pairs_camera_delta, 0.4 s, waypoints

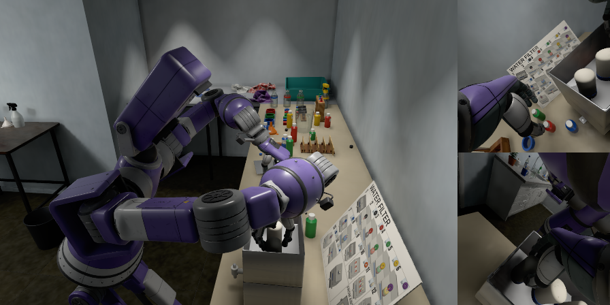R 115 231 817, 5 90 43, -100 6 0, 38, tips 15 20 124, 24 73 126, 6 73 126, -10 41 65. L 160 87 1067, 4 90 44, -94 -11 32, 45, tips 15 -16 124, 24 -77 125, 6 -77 126, -10 -40 66. Base. Camera 818, -4 -90 -43

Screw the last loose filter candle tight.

R: position x=+1 y=+1 z=+0 rotation rx=+2.0 ry=+35.1 rz=+16.3 grip=-18 thumb thumb_x=+3 thumb_y=+29 thumb_z=-8 index index_x=-2 index_y=-14 index_z=-3 middle middle_x=+0 middle_y=-14 middle_z=-5 ring ring_x=+0 ring_y=+0 ring_z=-3 | L: position x=+0 y=+1 z=+0 grip=-1 thumb thumb_x=+0 thumb_y=+0 thumb_z=+0 index index_x=+0 index_y=+0 index_z=+0 middle middle_x=+0 middle_y=+0 middle_z=+0 ring ring_x=+0 ring_y=+0 ring_z=+0 | base forward=+0 left=+0 turn_left=+0.0
